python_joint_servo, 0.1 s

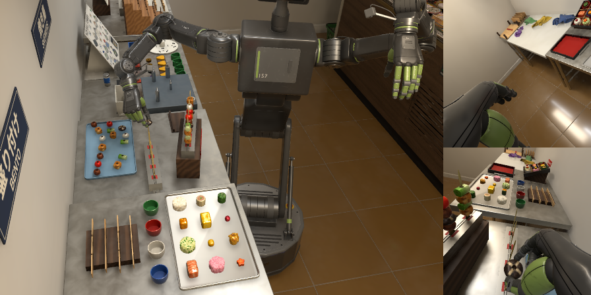R joints 93 134 -107 111 124 -54 -31, 197 -491 167, 0 41 -91, 100 0 0, 17, tips 15 24 124, 15 69 126, 6 44 69, -10 41 61, -21 40 55. L joints 132 51 -87 85 92 -97 35, 481 289 553, 0 0 -100, -100 0 0, 96, tips 15 12 123, 21 -106 124, 4 -106 125, -13 -107 122, -28 -104 102. Torso joints 465. Base. Camera 1566 -160 1161, -78 -2 -63, -5 100 3
right.servo_j([1.615, 2.336, -1.860, 1.942, 2.156, -0.938, -0.542])
right.gripper.move(0.017)
right.move_thumb(0.015, 0.024, 0.124)
right.move_index(0.015, 0.069, 0.126)
right.move_middle(0.006, 0.044, 0.069)
right.move_ring(-0.010, 0.041, 0.061)
right.move_little(-0.021, 0.040, 0.055)
left.servo_j([2.299, 0.889, -1.511, 1.487, 1.614, -1.699, 0.603])
left.gripper.move(0.096)
left.move_thumb(0.015, 0.012, 0.123)
left.move_index(0.021, -0.106, 0.124)
left.move_middle(0.004, -0.106, 0.125)
left.move_ring(-0.013, -0.107, 0.122)
left.move_little(-0.028, -0.104, 0.102)
torso.move(0.465)
base.move(0.000, 0.000, 0.000)

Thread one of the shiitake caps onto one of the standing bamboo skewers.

right.servo_j([1.652, 2.321, -1.963, 1.913, 2.143, -0.886, -0.595])
right.gripper.move(0.002)
right.move_thumb(0.015, 0.029, 0.123)
right.move_index(0.015, 0.064, 0.125)
